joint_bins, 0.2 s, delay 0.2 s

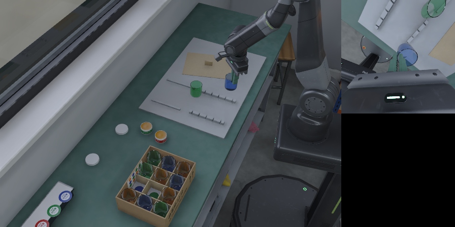R joints 14 28 112 -1 40 -49, 382 -152 986, 0 -1 -100, 58 -81 0, 5. Torso joints 535. Base. Camera 292 1100 2066, 20 -66 -72, -96 -28 -1

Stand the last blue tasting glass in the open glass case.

103 131 123 128 131 153 0 128 128 128 128
